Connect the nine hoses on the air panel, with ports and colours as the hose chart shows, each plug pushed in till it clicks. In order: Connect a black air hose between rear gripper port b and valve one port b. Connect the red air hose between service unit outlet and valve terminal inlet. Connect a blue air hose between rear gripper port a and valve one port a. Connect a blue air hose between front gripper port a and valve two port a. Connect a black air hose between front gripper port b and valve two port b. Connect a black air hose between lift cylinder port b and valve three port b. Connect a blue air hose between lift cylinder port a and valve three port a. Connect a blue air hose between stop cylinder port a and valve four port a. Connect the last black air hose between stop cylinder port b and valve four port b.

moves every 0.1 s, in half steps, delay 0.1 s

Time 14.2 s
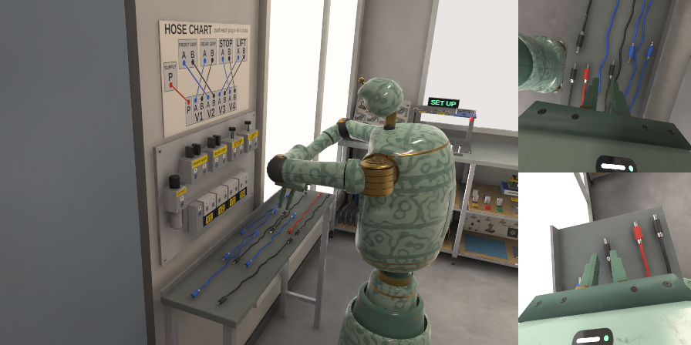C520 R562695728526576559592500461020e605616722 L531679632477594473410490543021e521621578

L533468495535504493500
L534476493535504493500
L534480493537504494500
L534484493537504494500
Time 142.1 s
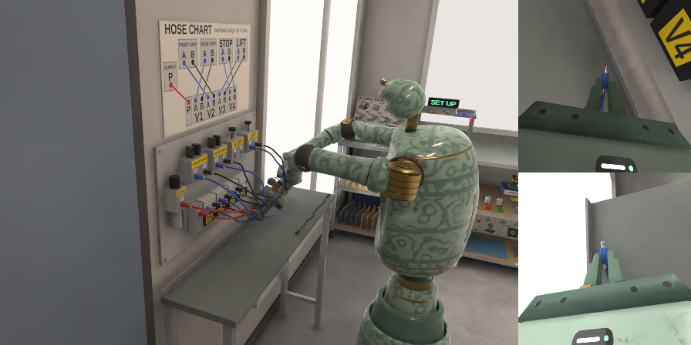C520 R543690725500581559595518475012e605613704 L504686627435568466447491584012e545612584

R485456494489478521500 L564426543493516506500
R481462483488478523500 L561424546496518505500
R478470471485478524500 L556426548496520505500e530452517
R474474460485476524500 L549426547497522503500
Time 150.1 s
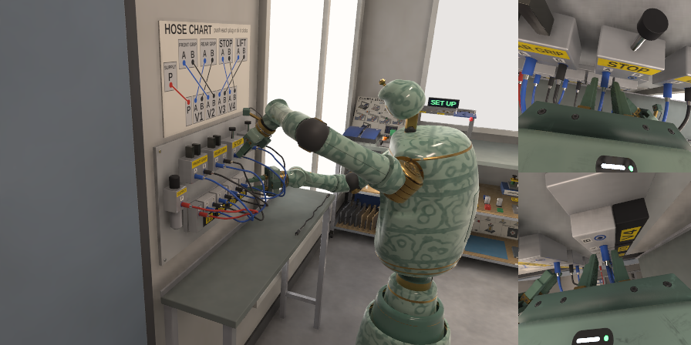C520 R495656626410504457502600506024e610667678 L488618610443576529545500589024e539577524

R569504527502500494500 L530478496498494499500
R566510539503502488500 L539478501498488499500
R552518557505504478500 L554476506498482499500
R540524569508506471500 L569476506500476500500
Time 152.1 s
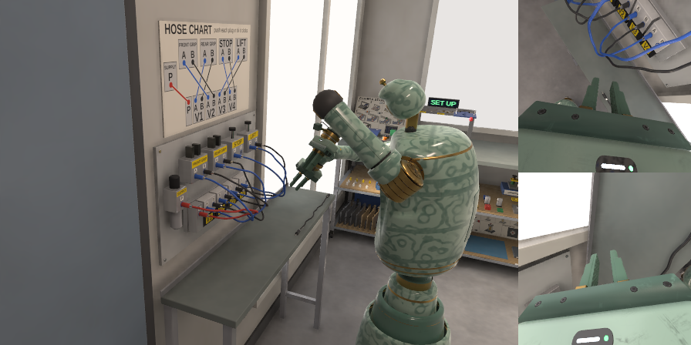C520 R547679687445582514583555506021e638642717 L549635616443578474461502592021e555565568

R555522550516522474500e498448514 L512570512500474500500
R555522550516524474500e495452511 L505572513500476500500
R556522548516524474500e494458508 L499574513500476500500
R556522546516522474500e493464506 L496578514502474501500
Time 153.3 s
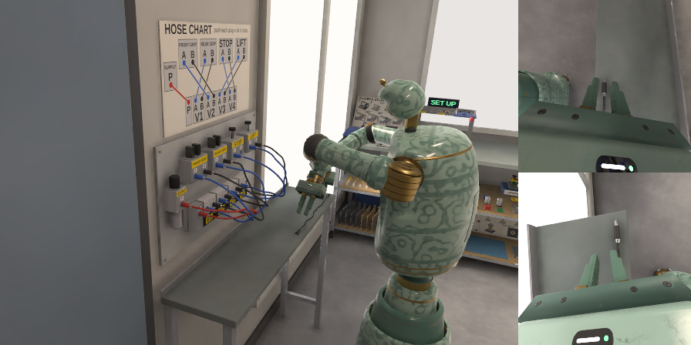C520 R584693718512583555594508468021e636620722 L548684626466577446416501554021e554607593

R530508522508512486500e488490497 L496540509500488500500e510550507
R519502512506508492500e490490498 L498524506500492500500
R509500504
hold
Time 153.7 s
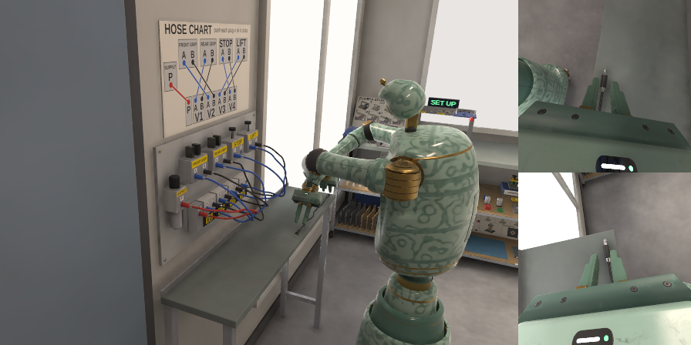C520 R591695724526577559591501460021e634618721 L547694628472576442410501545021e556619596

R501500498
hold
hold
hold
R504508506 L497510492502498501500
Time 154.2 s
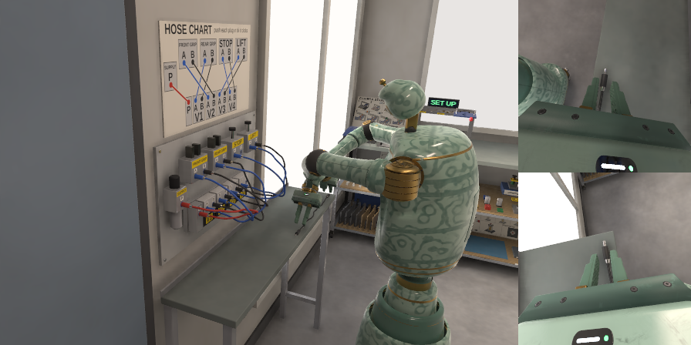C520 R592695724526577559591500459021e634618721 L547694628472576442411501545021e556619596

R508516512500502500500e502502501 L493518486502496501500
R508516512e500498500 L493518486500496500500
R506514511500502500500e500498500 L494516489500496500500
R504516506 L497516492
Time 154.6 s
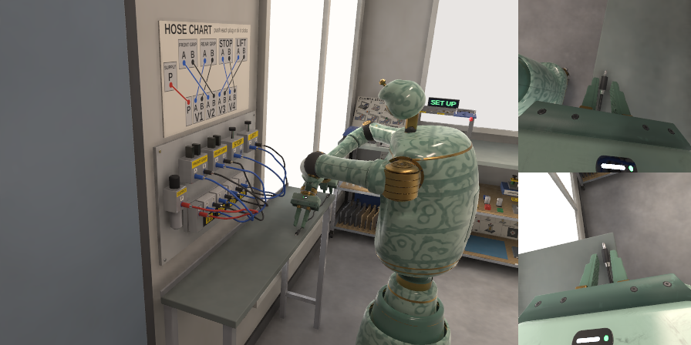C520 R593698726527576559591500459021e634618721 L546697626473577442410500543021e555621594

R502518501 L499518497
R501518498 L500520500
R501516498 L502518501
R501510498
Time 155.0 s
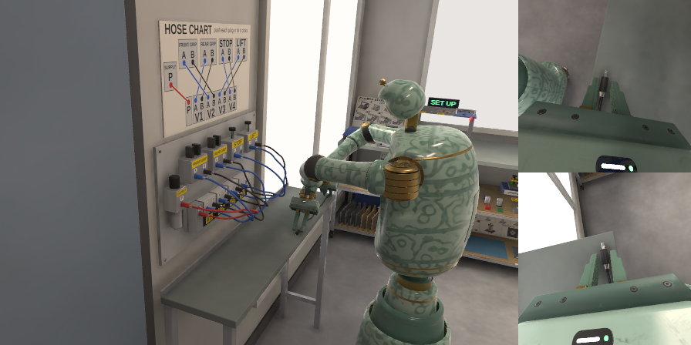C520 R593702726527576559591500458021e633620721 L545702625473577442409500542021e555624594

R500502500
L501502498
R500500500498500499479 L501502498500500500479
hold
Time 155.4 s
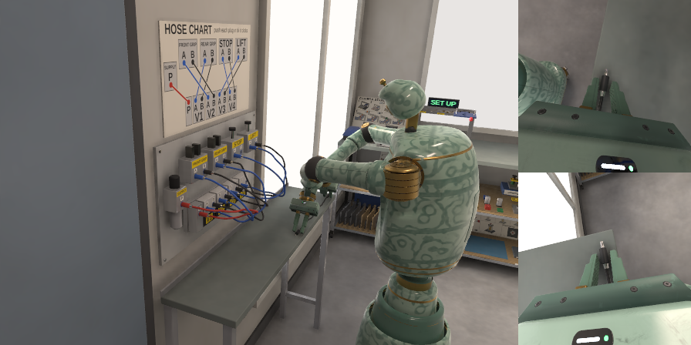C520 R593703726527576559591500458021e633621720 L545702625473577442409500542021e556625594

hold
hold
hold
hold
R496488498498498504500 L499488497500504500500
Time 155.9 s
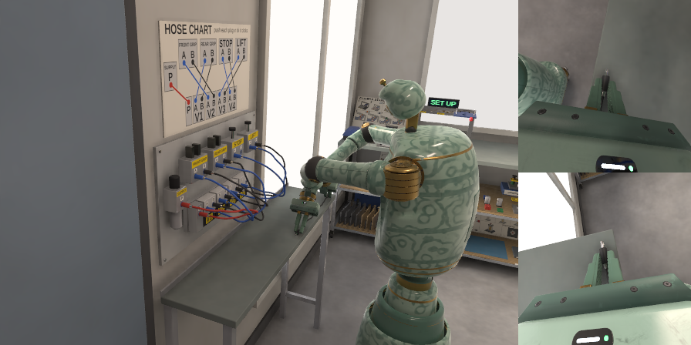C520 R593703726527577558591500458012e633621720 L546702625473577441409500542012e556625594

R491472496497494507500 L502470494500508500500
R481448489493488512500 L509440489500516500500
R471432481490484518500 L514418487498522499500
R462428473489480521500 L517404486496526500500
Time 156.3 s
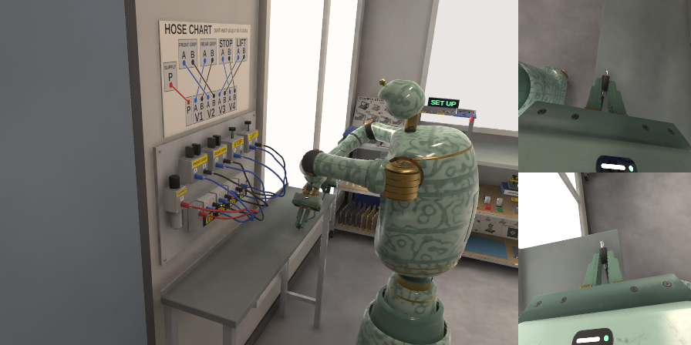C520 R590695725518581556593505464012e636617722 L547693623468577445413500550012e553619592

R453432467488478523500 L521396487496528500500e492414483
R446442459485476524500 L523394488496528498500e497414481
R442452453484476526500 L523396488496528498500e505416483
R439462450486476527500 L524400491497526501500
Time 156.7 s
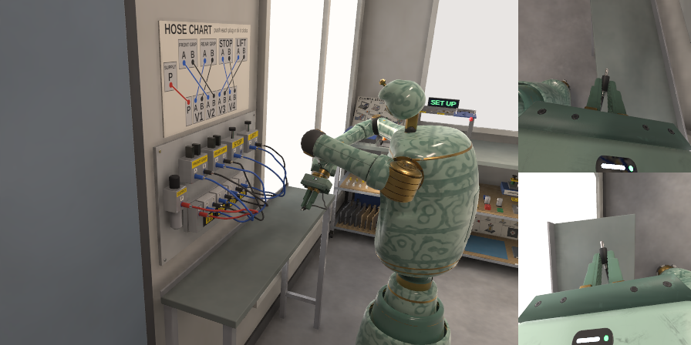C520 R579681717494587549596518479012e642612723 L551672621457576451426501567012e550600588

R438470447486474527500 L521400492497526501500
R437478445487474525500 L517406492498526499500
R434480441486474527500 L511408494498528499500
R434482441486474527500 L503412493497528501500
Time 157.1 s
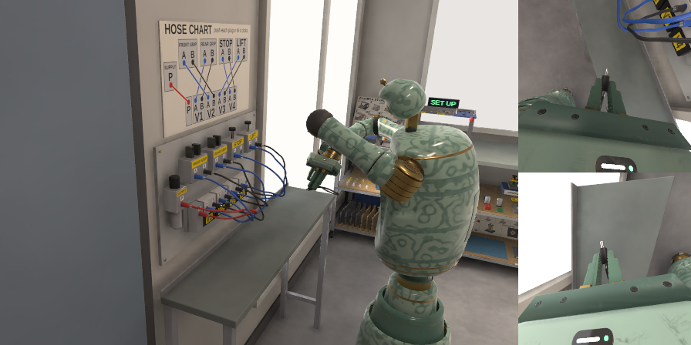C520 R565675706469588537593535494012e642612723 L555651620448576461442502581012e553582583

R436484442486474527500 L496416494497526501500e513440460
R437484440486474527500 L486422496500526500500
R435484437486474527500 L477426497500528500500
R435482437486474527500 L468430497499528502500
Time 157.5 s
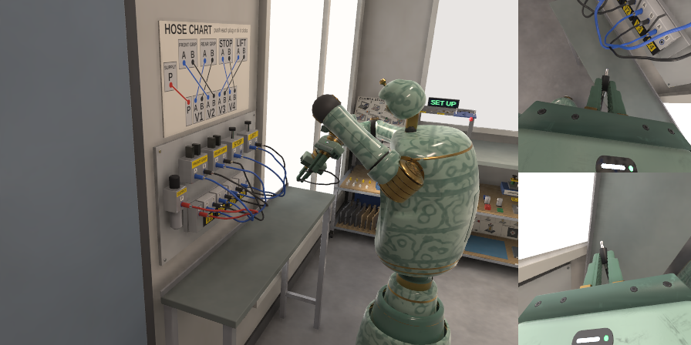C520 R551672693447582520585553507012e639615723 L553633619441576473460502592012e556569574

R438482436486474527500 L461432499499528502500
R440482437486474527500 L454438500501528503500
R439482435486474527500 L447444501502528501500
R440482433486476529500 L438454502502528501500
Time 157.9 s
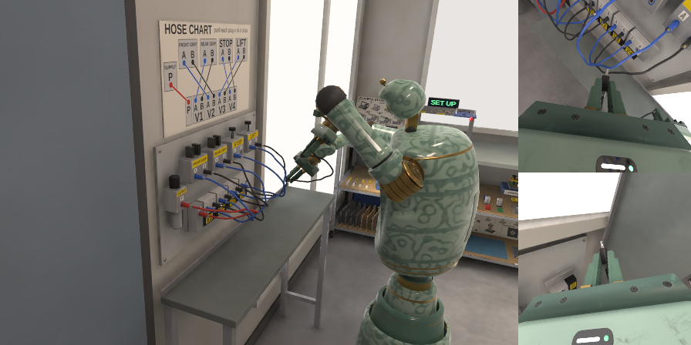C520 R535667678428570498568571517012e633621720 L543618619435575488483501599012e556559559

R442482432487476529500 L432462501502528501500e475506446
R443482430489476530500 L428472501501530503500
R444482428488478532500e466536479 L425482503501530503500
R445484424488480532500 L420494503500530500500
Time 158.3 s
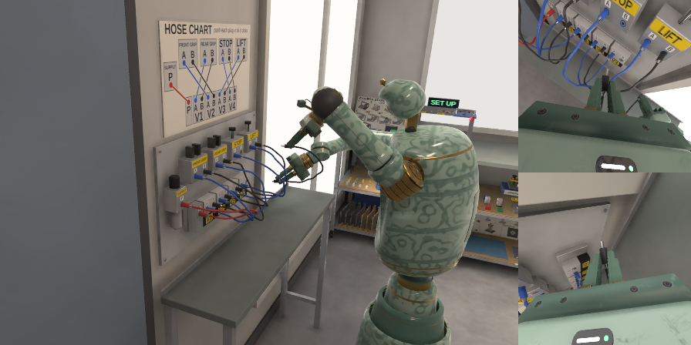C520 R524664665418554482551583521012e628626718 L529612619434575501503501600012e552561550

R449484421488480532500 L418506504501530498500
R450484418488482532500e468586453 L416522503501530498500
R451482416490484533500e474614434 L419534502501530498500
R455482422490488533500e478618421 L425540503501528498500
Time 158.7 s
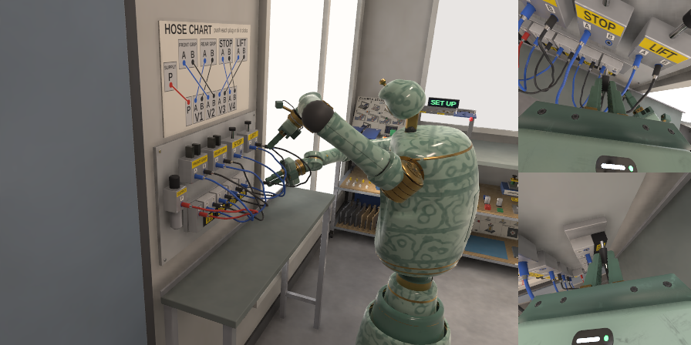C520 R513660647412533465527594520012e620638711 L511615620437576516525501597012e544568540

R461484429492492529500e479600417 L436540503503526499500
R468486443496496520500e478566430 L456530501503518499500
R474484454497498512500e478538445 L474518500502510501500
R483488469498498506500e483520464 L491508501500504500500
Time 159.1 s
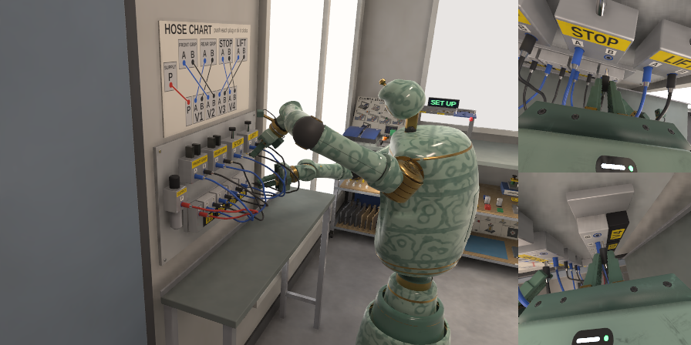C520 R504656633410515459509598517012e615658695 L498622620441576526540499592012e538578534

R490492483
R496496494 L502500501500500500500
hold
hold
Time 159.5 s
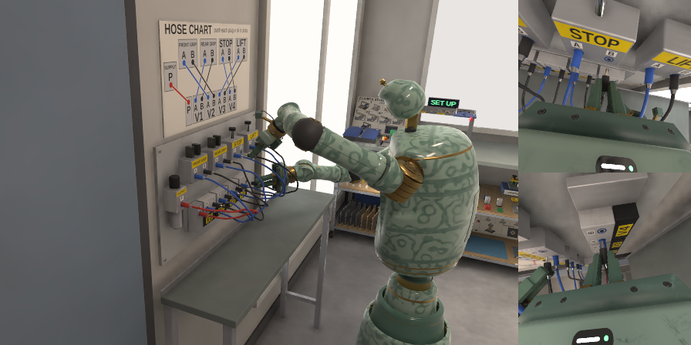C520 R502655630410513458507598516012e612660690 L497623620441576527542500591012e537580534

hold
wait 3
R499500506 L500492500
R499502513500498500500e504500506 L497486501501502498500
R498504514e505500504 L495486502
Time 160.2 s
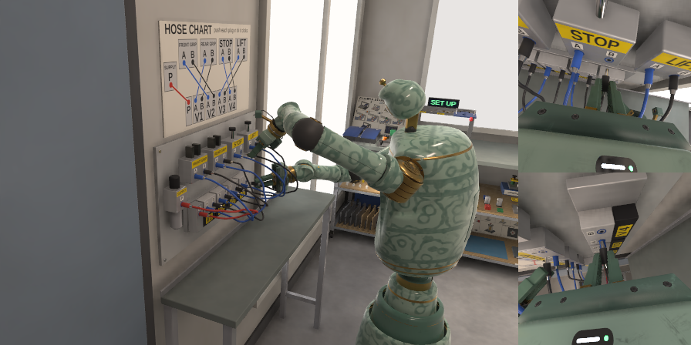C520 R502655630410514458507598516012e612660690 L497622620441576527542500591012e537579534

R496504514e503498503 L495492502
R493500510e499496502 L493496501
R491498505 L490498502
R488498503 L489498506
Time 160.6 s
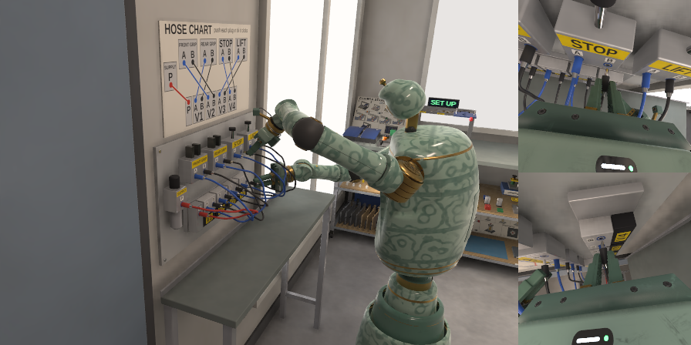C520 R501656633411514457507598516012e612659691 L495621621442577528542499591012e537579534

R486500507 L488498508
R486498507 L486498507
R484498506 L487500505
R487498505499500502500 L487500505
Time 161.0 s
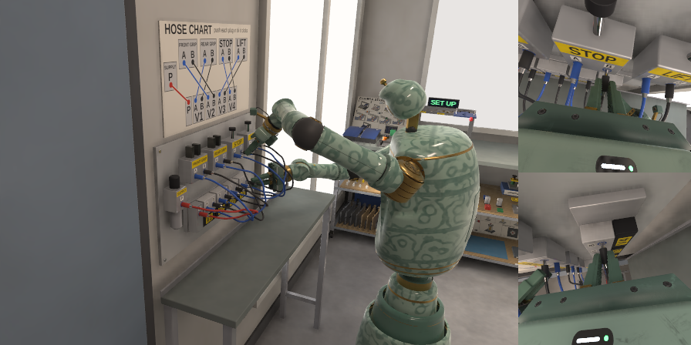C520 R499656634411514457508598516012e611657691 L493621622443577527542499591012e537580536

L491498505
L494498504499500502500
hold
hold
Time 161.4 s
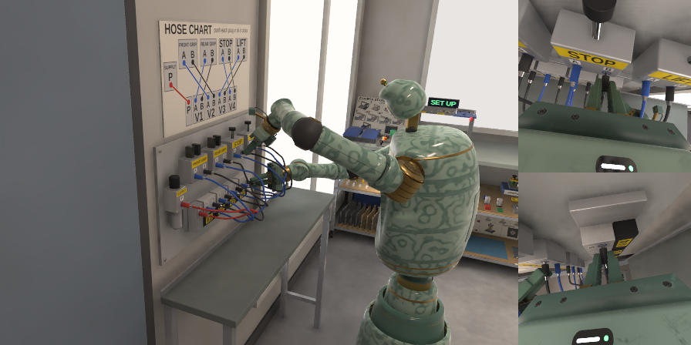C520 R498656634411513457507599516012e610656692 L492621622442577527542500591012e537580537

R488498503502504501500 L491500505503502503500
R482500505502506501500 L486500507504502506500
R483500504500498500500 L483500508500500500500
R481500509498492499500 L483498510498500495500
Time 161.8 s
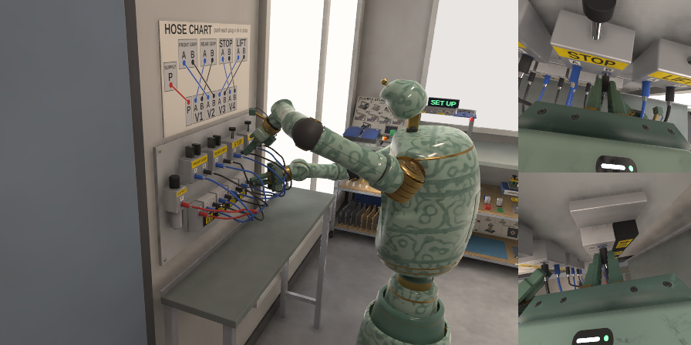C520 R498656634410514458507598516012e610657690 L492621622442576527542500591012e537580537

R476500511499498502500 L480500511
R471500512501506503500 L475502513504502506500
R471500512 L470502513
R470500513 L473502512
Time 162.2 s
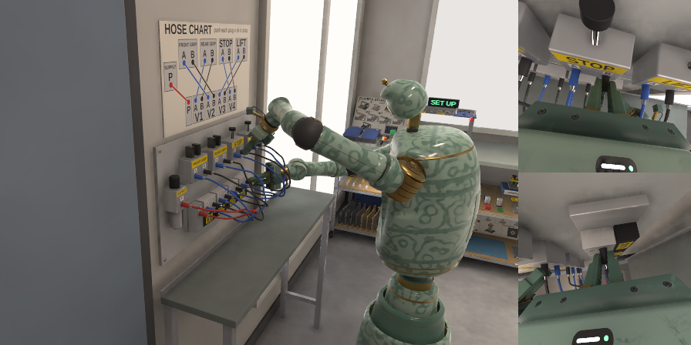C520 R496656635412514455507598516012e608653692 L491621623443578526542500591012e537580539

R468500514 L472502514
hold
hold
hold
R482500507 L483500508
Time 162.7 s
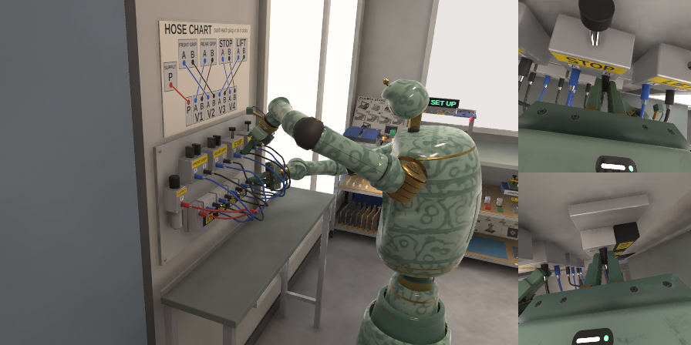C520 R496656635412514455508598516012e608652693 L491621623444578526542500591012e537581540

R495500502 L495498502
R501498498 L502498501
R505498498 L504498500
L504498500
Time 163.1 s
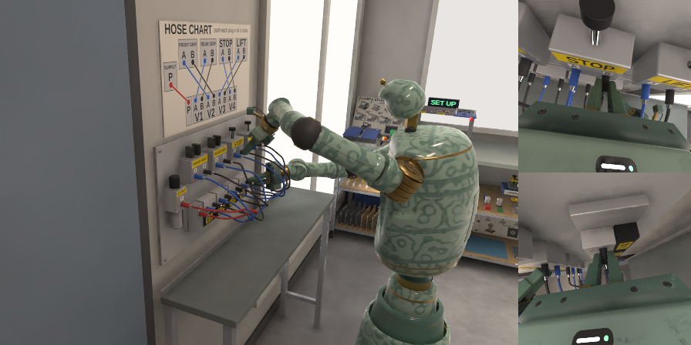C520 R496656635411513456507598516012e609655692 L491621623443577527542500591012e537580538

hold
hold
R504498500500500500512 L504496500500500500512
R504498500 L504496502
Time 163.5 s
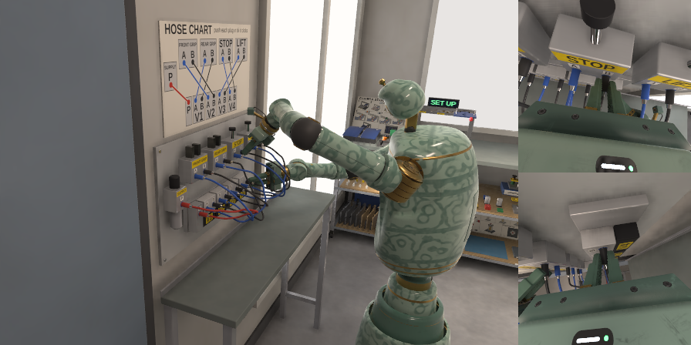C520 R496656635411513457507598516012e609656691 L491621623442577527542500591013e537580537

hold
R500500500
L499500497
hold
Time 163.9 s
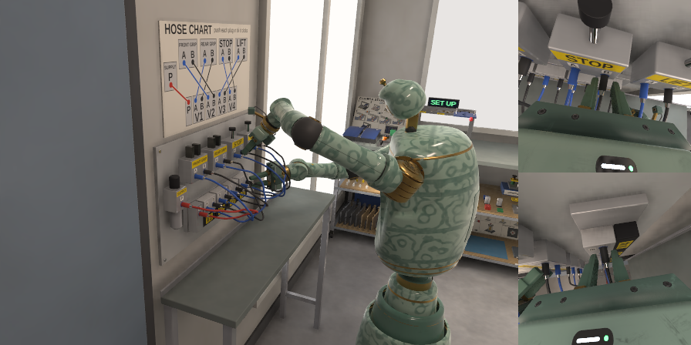C520 R497656635411513457507598516024e610656691 L491620623442577527542500591024e537580537

R503498499
hold
hold
hold
R511498505 L508492497
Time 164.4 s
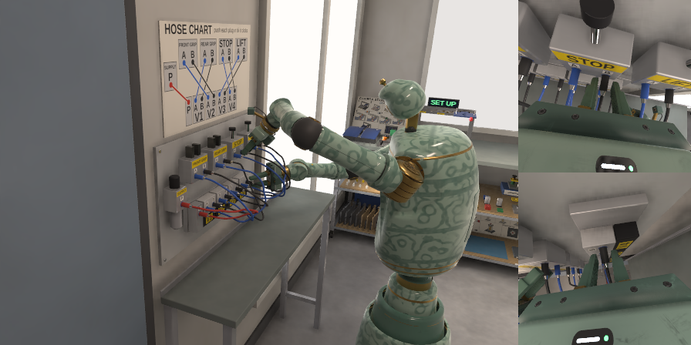C520 R497656635411513457507598516024e610656691 L491620623442577527542500591024e537580537

R522498509 L516482494
R538502523501502498500 L522466490
R550508537502504496500 L525456487
R559512549502504494500 L528450486
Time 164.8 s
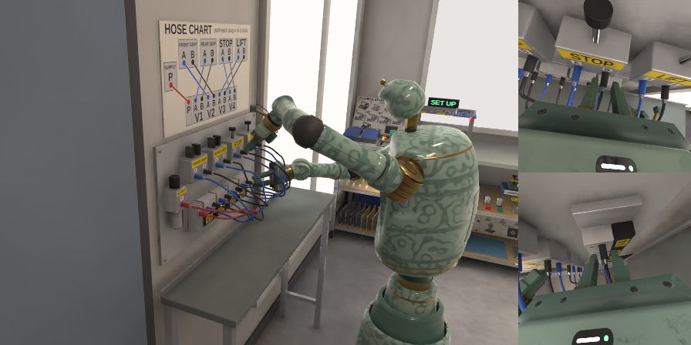C520 R501656637411514457508598516024e614657694 L494617622442577527542500591024e538578536

R563510555502504494500 L530452487500500500500
R565490552502504496500 L532454486
R565468541502502496536 L536458483500500500536
R565446532500498500500 L541462481
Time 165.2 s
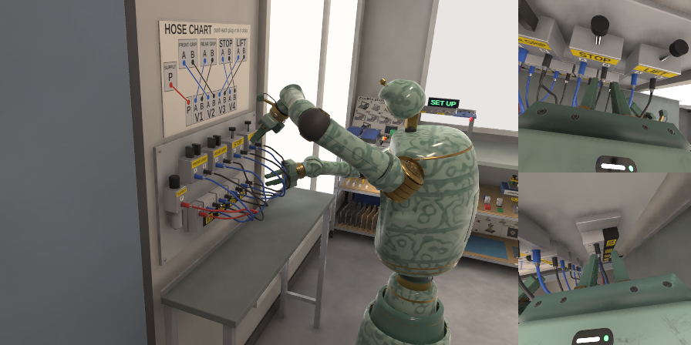C520 R514657649410518461512598517024e627658703 L500607619442577527542500591024e542572532

R560430522498496504500 L543466481
R556426517498494506500 L541468481
R552430516498494506500 L538472482
R539444510498496506500 L530480485
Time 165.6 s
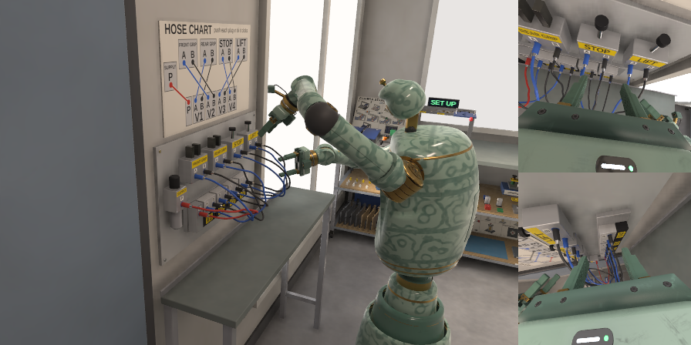C520 R528644654410516459510598517060e637650713 L509599615442577528542499591060e545567528

R526462505 L522486490
R512482503499498502500
hold
L500498500
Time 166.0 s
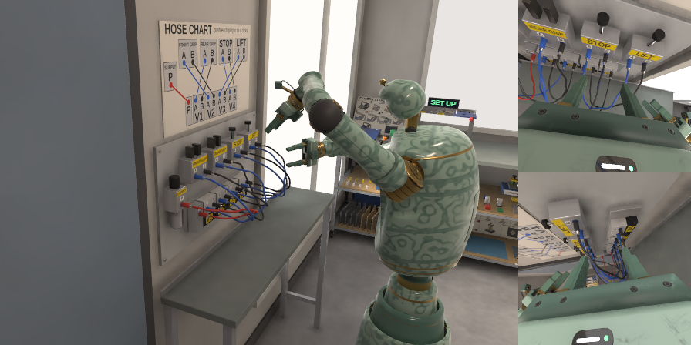C520 R534635656411514457507598516060e642646716 L513596612442577528542499591060e547565526

R501498498
hold
hold
hold
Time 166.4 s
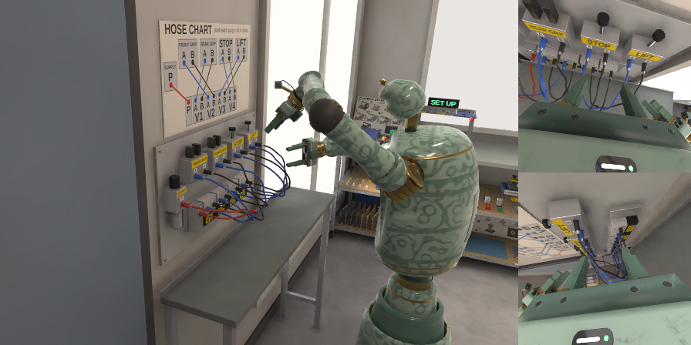C520 R534635656411513457507598516060e642646716 L513596613442577528542499591060e547565526

hold
hold
hold
hold
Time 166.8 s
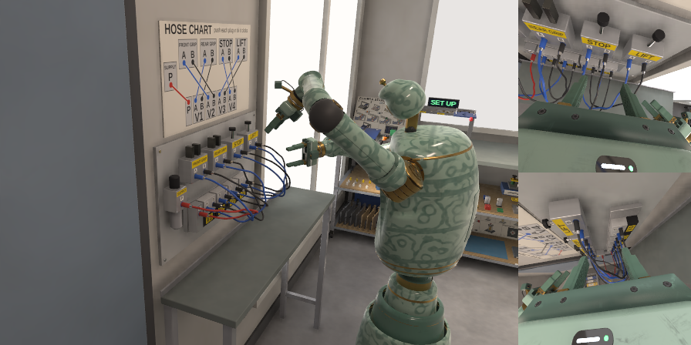C520 R534635656411513457507598516060e642646716 L513596613442577528542500591060e547565526

hold
hold
hold
hold
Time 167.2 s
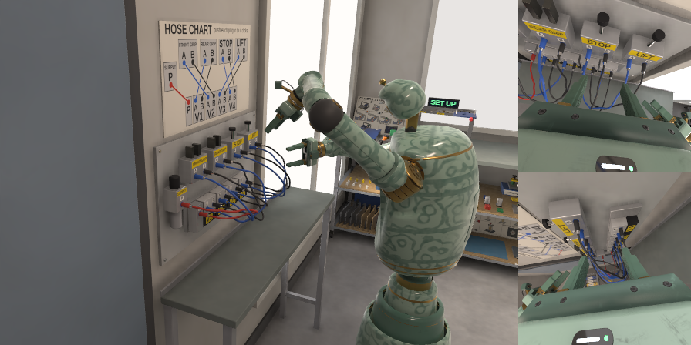C520 R534635656411513457507598516060e642646716 L513596613442577528542500591060e547565526

done
